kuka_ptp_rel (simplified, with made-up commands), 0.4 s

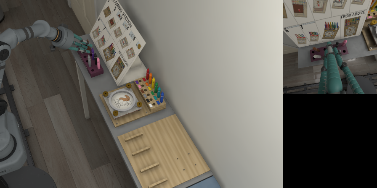R joints -80 51 18 94 -45 37 10, 600 339 983, 70 4 -72, 41 -84 35, 25. Torso joints 611. Base. Camera 299 -895 2295, 27 53 -81, 91 -41 4

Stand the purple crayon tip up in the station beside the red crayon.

PTP_REL {A1 0.14, A2 0.00, A3 0.38, A4 -0.12, A5 -0.03, A6 -0.34, A7 0.18}
